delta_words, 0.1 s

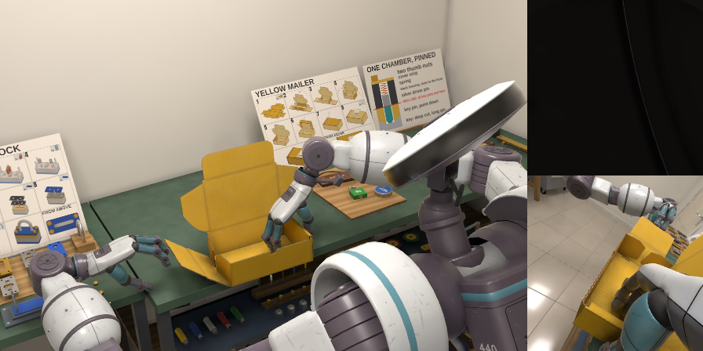R 28 942 1460, 10 99 3, -90 10 -43, 57, tips 21 20 153, 30 98 154, 6 96 154. L -310 906 1318, 69 65 32, -59 76 -28, 55, tips 22 -10 154, 30 -84 154, 6 -87 154. Base. Camera 1849, -2 45 89, 100 5 0

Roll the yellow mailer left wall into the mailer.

R right 1 down 7 away 1 tipaway 1 tipright 1 open 2t500500500i500505501m500500500 L up 4 tipright 1 close 6t500493499i500500500m500501499 B500500500
